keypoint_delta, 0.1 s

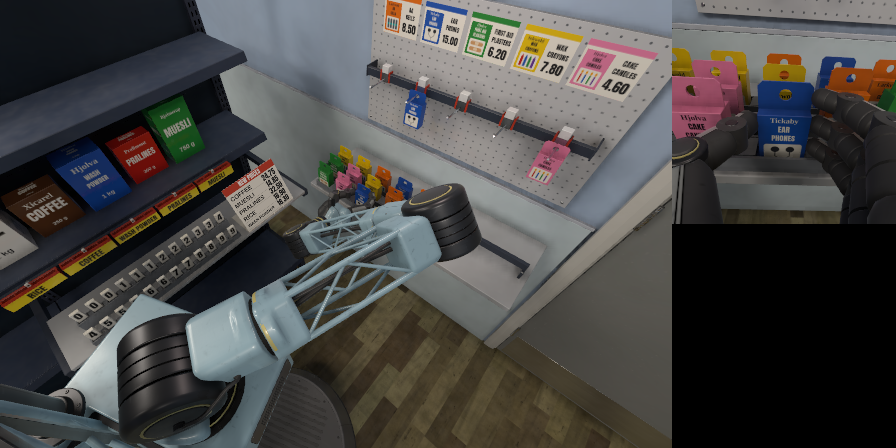R 55 787 736, 67 14 73, 74 0 -68, 52, tips 0 -38 175, 30 36 177, 0 37 178, -30 37 178. Base. Camera 835, -3 78 62, 100 4 0

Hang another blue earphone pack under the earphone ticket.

R500495500511500490489500510t500505499i500498500m500495499r500496499 B500500500
